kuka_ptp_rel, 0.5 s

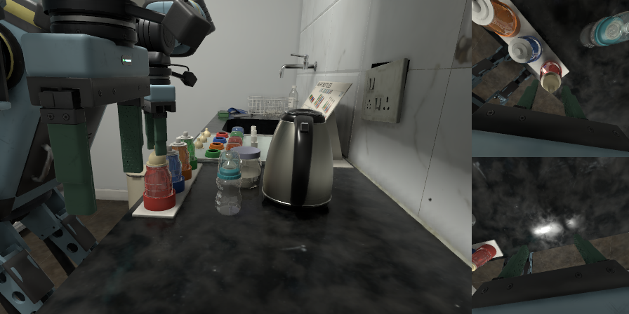R joints 113 81 -71 115 97 -105 35, 402 -431 179, 0 1 -100, -1 -100 -1, 89. L joints 139 -9 -101 95 -68 74 -45, 344 -133 135, 1 -1 -100, 58 -81 1, 46. Torso joints 415. Base. Camera 534 -680 276, -5 96 -27, 100 6 3

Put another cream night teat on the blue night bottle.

R: PTP_REL {A1 -0.08, A2 -0.03, A3 -0.06, A4 -0.06, A5 -0.05, A6 0.07, A7 -0.04}
L: PTP_REL {A1 4.05, A2 14.20, A3 1.69, A4 14.33, A5 1.66, A6 1.12, A7 0.20}
L: GRIP(52.2)
